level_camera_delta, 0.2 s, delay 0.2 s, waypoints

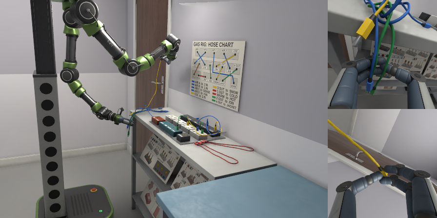R -7 84 1862, -45 23 86, -53 -84 -5, 0, tips 0 -8 130, 12 12 132, -12 0 128. L -198 553 1738, 90 38 24, 32 -19 -93, 0, tips 0 4 129, 12 -2 131, -12 -3 130. Base. Camera 1334, 1 24 97, 100 -3 0

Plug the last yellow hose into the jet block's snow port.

R500501500499499499500t500505498i500484489m500499499 L494501498t500494496i500506497m500505497 B500500500
